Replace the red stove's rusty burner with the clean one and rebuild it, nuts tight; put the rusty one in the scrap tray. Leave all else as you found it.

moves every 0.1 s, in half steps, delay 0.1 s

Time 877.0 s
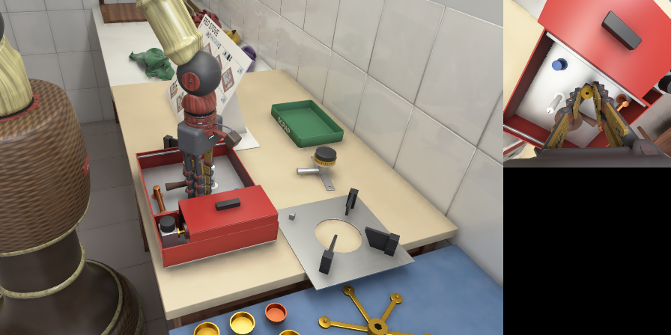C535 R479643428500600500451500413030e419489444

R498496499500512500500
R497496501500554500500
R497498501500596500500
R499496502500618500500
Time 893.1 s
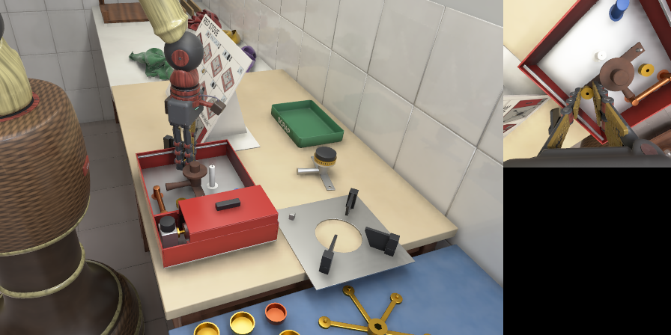C535 R467644458499600500473500404024e414485459

hold
R499498497500500500510
R499496497500502500506
R498496495
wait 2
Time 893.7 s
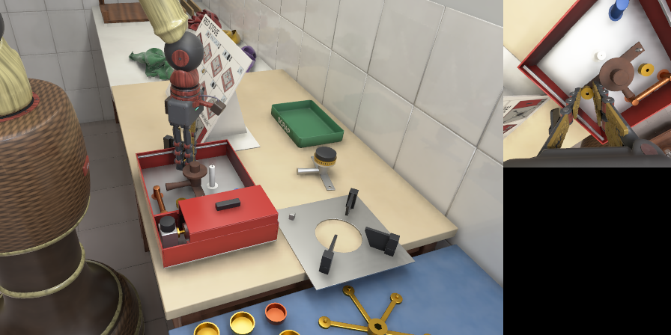C535 R467644458499600500472500404028e414485459

hold
R497496501499510497500
R498496499499554497500
R498496499500598500500
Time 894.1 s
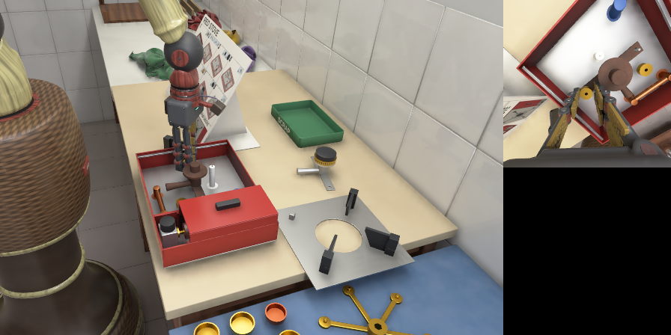C535 R467644457500600500466500406030e413484459

R498498499502620501500
R498498499500624500500
R498498499500624500500
R498496499500622500500
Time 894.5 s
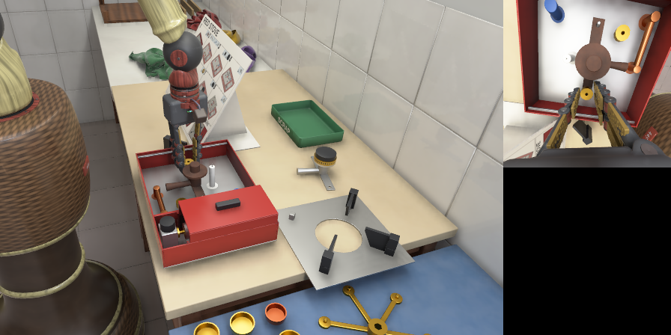C535 R467644457500600500407500464030e413484459

R498496499500622500500
R498498499500624500500
R498498499500624500500
R498498499500624500500
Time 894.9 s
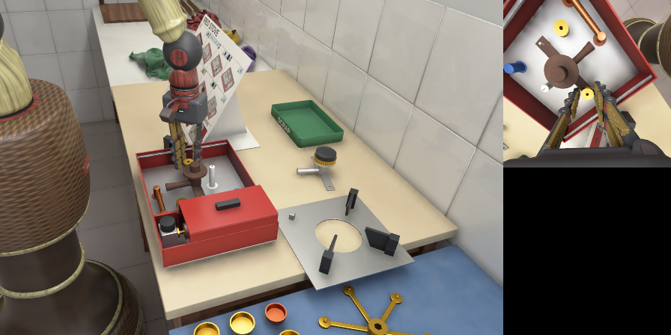C535 R467644457500600500413500550030e413484459

R498496499500624500500
R497496501500624500500
R498496499500622500500
R498498499500622500500
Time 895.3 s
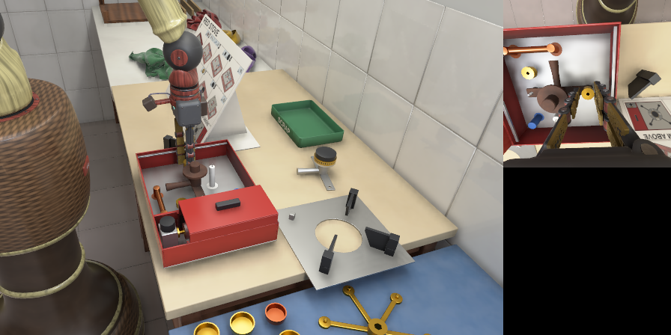C535 R467644457500600500484500599030e413484459

R498498499500624500500
R498498499500624500500
R498496499500624500500
R498496499501622498500
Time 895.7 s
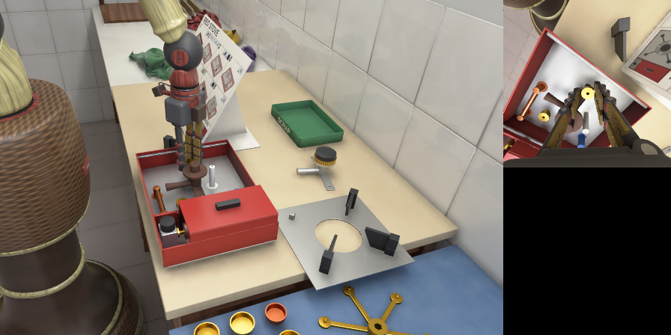C535 R467644457500600500567501574030e413484459

R498496499501622498500
R498498499500624500500
R498498499500624500500
R497498501500624500500
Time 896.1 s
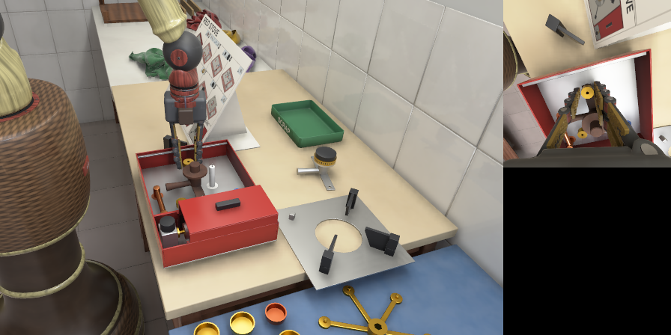C535 R467644457500600500600500495030e413484459

R497496501500624500500
R498496499500622500500
R498496499500622500500
R498498499500612500491
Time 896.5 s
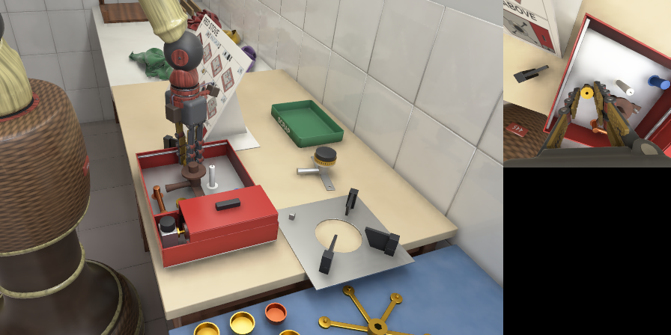C535 R467644457499600500559500419030e413484459

R498498499501570498500
hold
R498496499500504500500
hold
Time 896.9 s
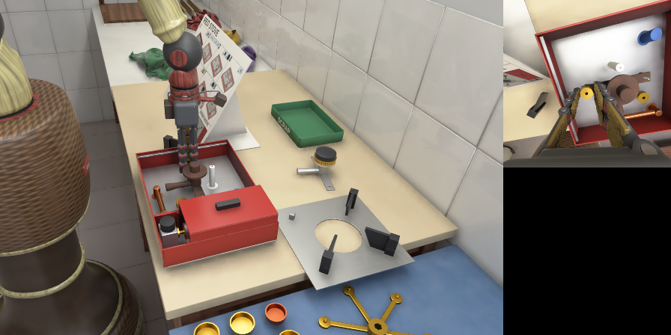C535 R467644457500600501521500402030e413484459

hold
hold
hold
R499496497498488499496
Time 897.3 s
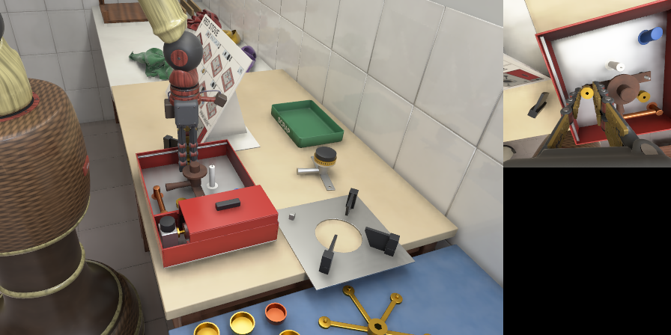C535 R467644458500600500520501402024e413484459

R499496497498444499500
R499496497500402500500
R499496497500380500500
R499496497501376498500
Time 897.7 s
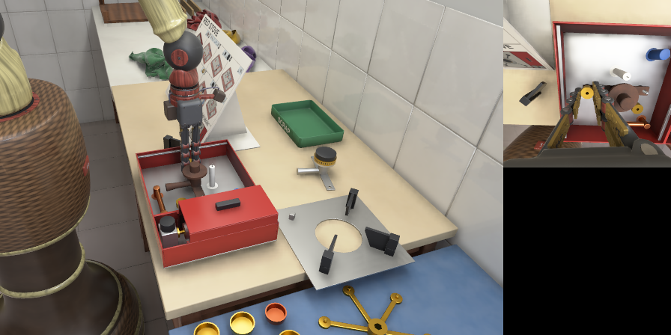C535 R467644458500600500562500422024e413484459

R499496497501376498500
R499496497500376500500
R498496499500376500500
R498496499500376500500
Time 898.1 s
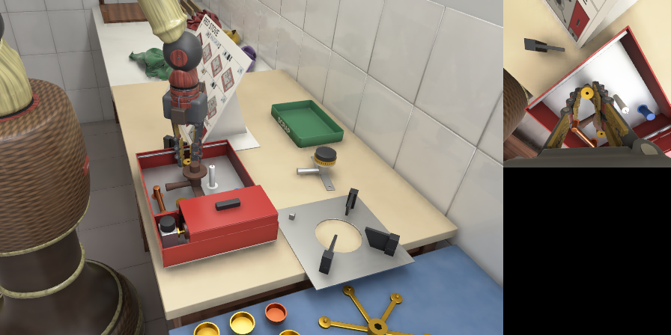C535 R467644457500600500600500500024e413484459

R498496499500376500500
R498496499500376500500
R496496498500376500500
R496496498500378500500
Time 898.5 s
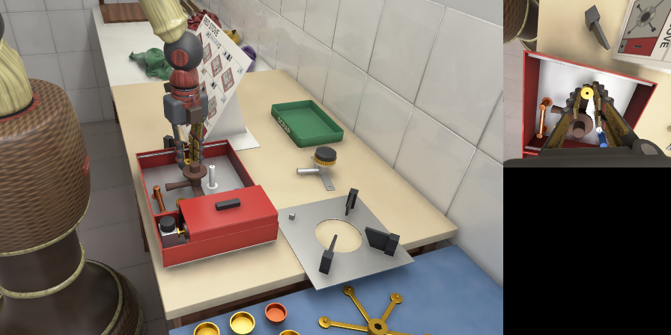C535 R467644457500600500563500578024e413484459

R496496498500378500500
R496496498500376500500
R496496498500376500500
R495496498500376500500
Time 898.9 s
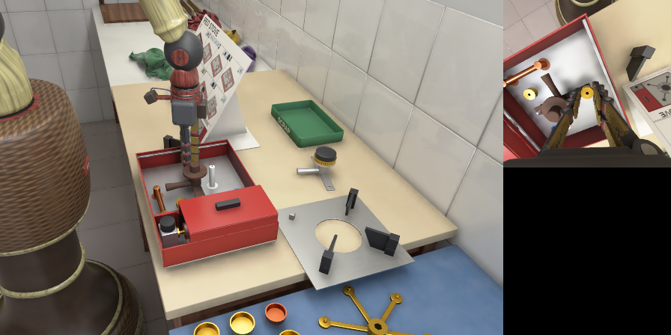C535 R467644458500600500479500598024e413484459

R495496496500376500500
R495496496500376500500
R495496496500376500500
R497496497500378500500
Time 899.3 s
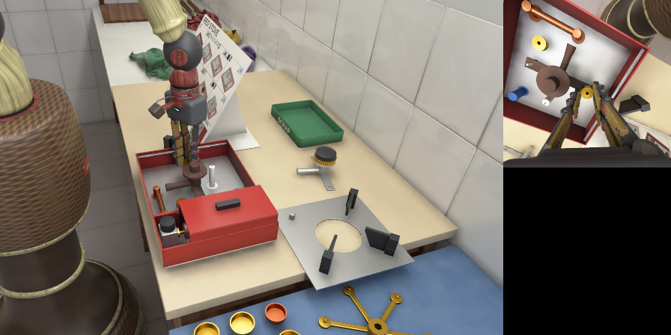C535 R467644458500600501411500545024e413484459

R497496497498378499500
R497496497498376499500
R498496495498376499500
R498496495500376500500
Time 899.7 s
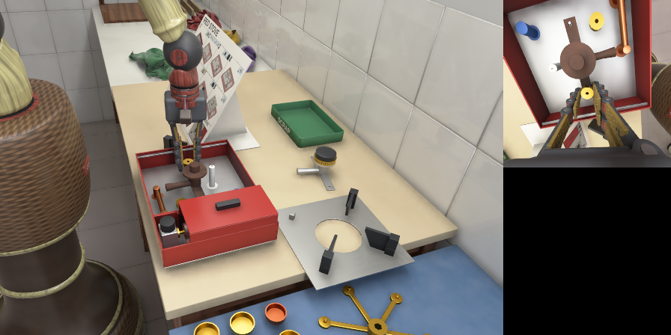C535 R467644458500600500409500459024e413484459

R500496496500376500500
R500496496498388499500
R500496496499430497500
hold
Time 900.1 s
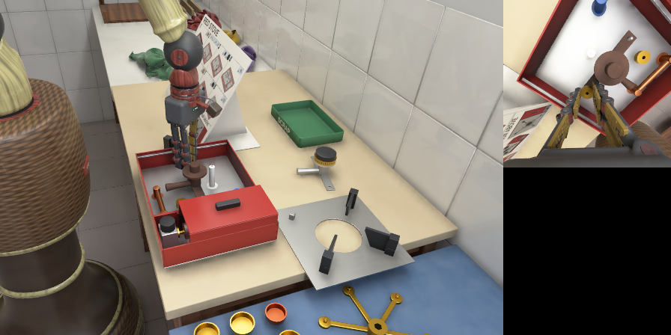C535 R467644458500600500468500405024e413484459

hold
R499498497500500500500
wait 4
R499498497500502500510
R499496497500502500506
R500496496
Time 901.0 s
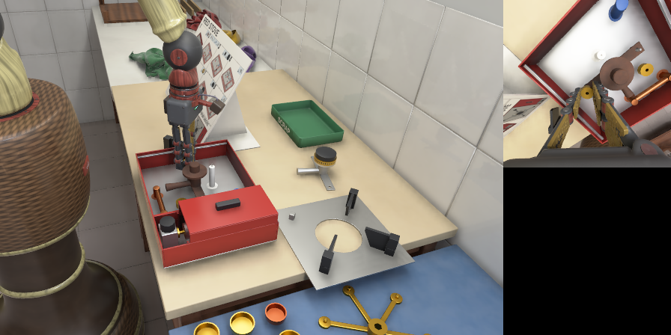C535 R467644458500600500473500404024e413484459

hold
hold
hold
R497498501500522500500
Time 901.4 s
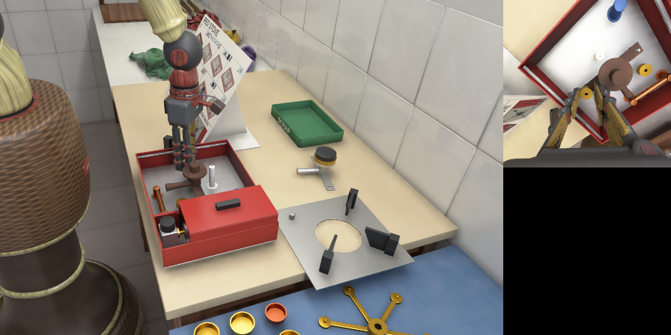C535 R467643457500600500472500404030e413484459

R499498502500568500500
R498498499500608500500
R498496499500622500500
R498496499500624500500
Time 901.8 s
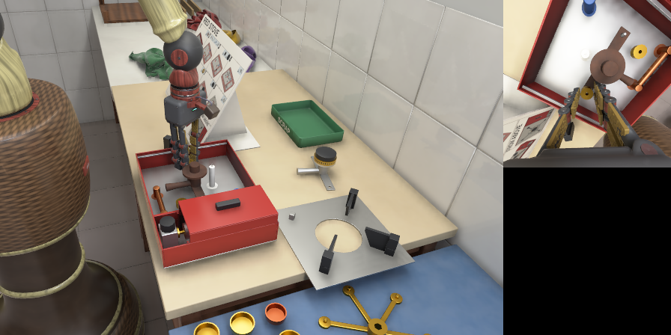C535 R467644457500600500427500432030e413484459

R498496499500624500500
R498498499500624500500
R498498499500622500500
R498498499500622500500
